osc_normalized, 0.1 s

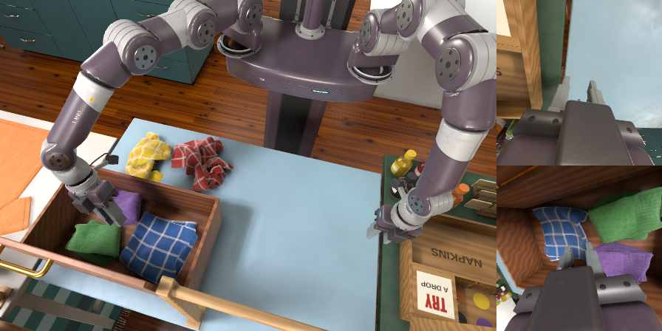R 602 -367 922, 20 34 -92, 4 -94 -34, 26. L 436 311 878, 1 -10 -100, 0 -100 10, 36. Base. Camera 810 39 1657, -53 -14 -84, -27 96 1

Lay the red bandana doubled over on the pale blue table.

[-0.029, 0.007, 0.082, -0.013, -0.038, -0.068, 0.15, 0.000, 0.000, 0.000, 0.000, 0.000, 0.000, 0.24, 0.000, 0.000, 0.000]
